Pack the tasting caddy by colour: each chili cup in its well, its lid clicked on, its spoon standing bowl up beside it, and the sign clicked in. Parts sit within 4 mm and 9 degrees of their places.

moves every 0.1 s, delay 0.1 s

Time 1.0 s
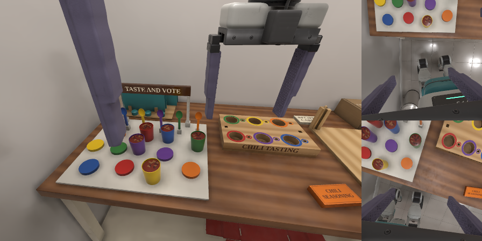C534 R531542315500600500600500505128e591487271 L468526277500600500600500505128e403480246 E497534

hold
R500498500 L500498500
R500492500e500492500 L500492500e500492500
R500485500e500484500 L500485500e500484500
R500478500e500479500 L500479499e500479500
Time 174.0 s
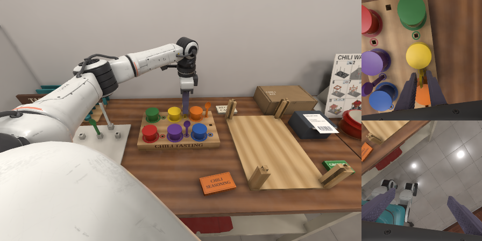C543 R585539228500600500574500433128e601495158 L505612388500600500496500600024e446549341 E543542

L500491500
L500481500
L500468500
L496462499500501500500
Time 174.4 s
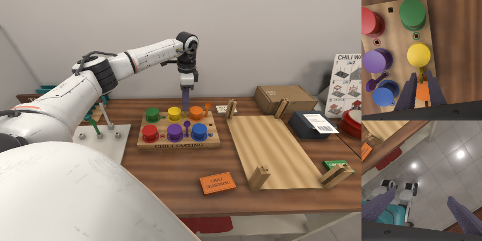C543 R585538228500600500574500433128e601495158 L505607388500600500496500600024e446547341 E543542

L481471496500505500500
L466485493500508500500
L466495493499507500500
L477499495499505500500
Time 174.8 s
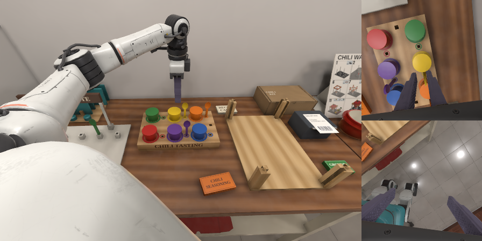C543 R585538228500600500574500433128e601495158 L495596386500600501504499600024e439543341 E543542

L490500497
L497500499
hold
hold
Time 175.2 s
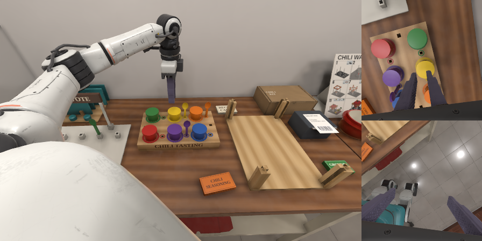C543 R585539228500600500574500433128e601495158 L491596385500600500507500600024e433543340 E543542

B500500501
B500500510
B500500525
R499500501 B500500542
L498501501 B500500555
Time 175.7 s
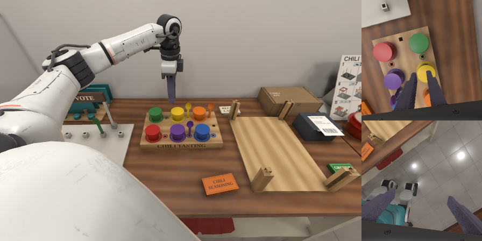C543 R585539228500600500574500433128e601495158 L491596385500600500507500600024e433543340 E543542

B500500563
R500500501 L499500500 B500500564
B500500559
B500500550
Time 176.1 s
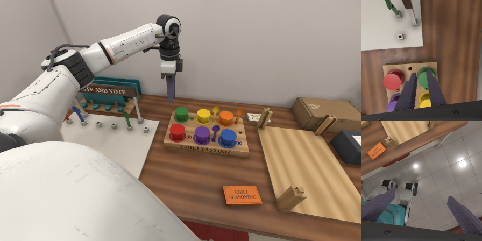C543 R585539228500600500574500433128e601495158 L491596385500600500507500600024e433543339 E543542

B500500536
R500500499 B500500519
L502500499
R501500498
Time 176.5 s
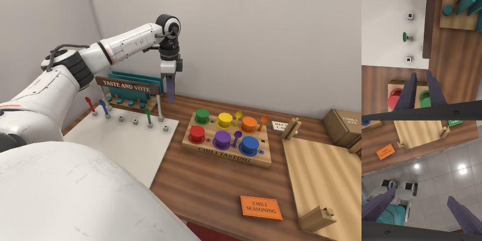C543 R585539228500600500574500433128e601494158 L491596385500600500507500600024e433543339 E543542

L501500500
hold
hold
hold
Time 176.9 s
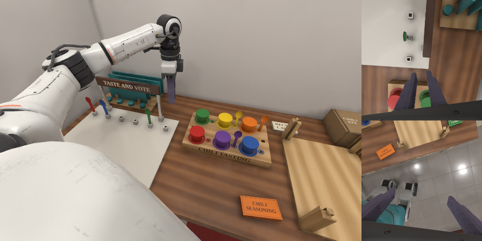C543 R585539228500600500574500433128e601495158 L491596385500600500507500600024e433543340 E543542

L500498500
L500490500500501500500
L498480500500502500500
L492467498500503500500
L485459497500505500500
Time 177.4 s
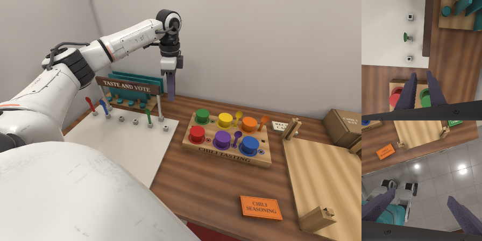C543 R585539228500600500574500433128e601495158 L491592385500600500508500600024e433542340 E543542

L472464494500506500500
L461478491500507500500
L455499491500507500500
L458519491499507501500
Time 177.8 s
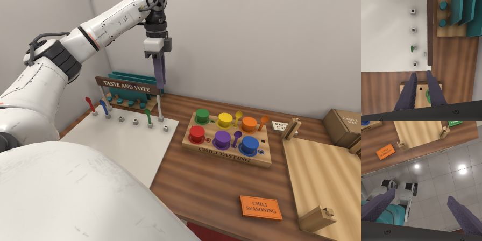C543 R585539228500600500574500433128e601495158 L479577382500600501517499599024e425537337 E543542

L470535494499506501500
L483543496499506500500
L493538498500504500500
L498526499
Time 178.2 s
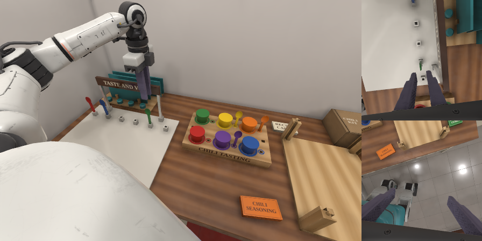C543 R585539228500600500574500433128e601495158 L465592379500600500528500596024e410540330 E543542

L500513500
L500504501500500500500
hold
hold
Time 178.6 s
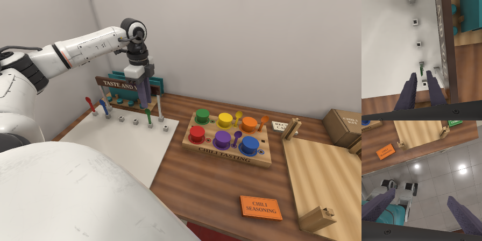C543 R585539228500600500574500433128e601495158 L465598379500600500528500596024e410541329 E543542

L500507500
L500516500
L500524500
L500527500
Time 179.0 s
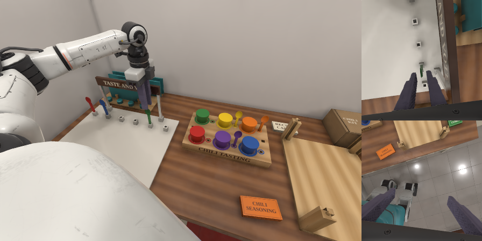C543 R585539228500600500574500433128e601495158 L465602379500600500528500596024e410542329 E543542

L500525500
L500520500
L500513500
L500507500
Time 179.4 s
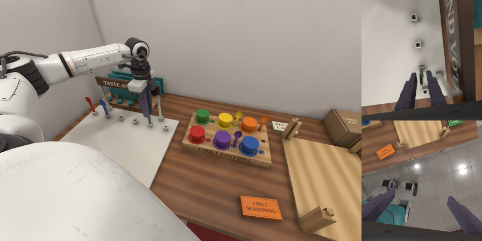C543 R585539228500600500574500433128e601495158 L465612379500600500528500596024e409543329 E543542

L501503500
hold
L500500500
L500500500500500500484
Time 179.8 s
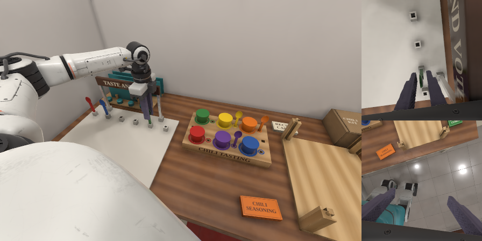C543 R585539228500600500574500433128e601495158 L465614379500600500528500596024e410543329 E543542

hold
hold
hold
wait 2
L499491500500500500497
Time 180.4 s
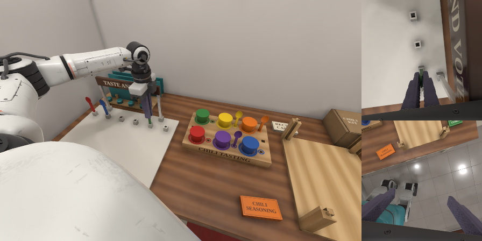C543 R585539228500600500574500433128e601495158 L465614379500600500528500596008e410544329 E543542

L500480500
L502467499
L505458497
L514458491
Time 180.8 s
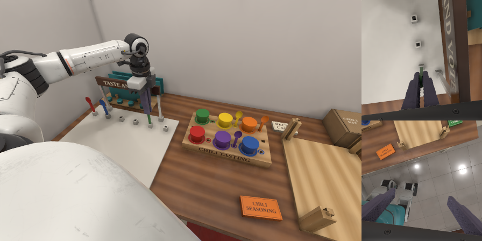C543 R585539228500600500574500433128e601495158 L465605379500600500528500596008e409542329 E543542

L526465485
L539480482e523497514
L547494482e528499515
L551500487
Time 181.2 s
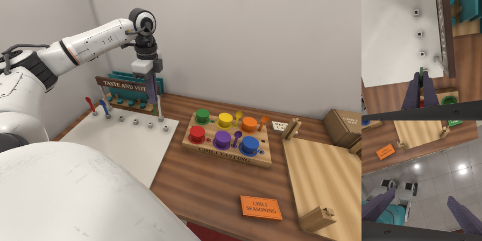C543 R585539228500600500574500433128e601495158 L476591374500600500528500596008e416541333 E543542

L553501493
L554501498
L554500500
L554500503
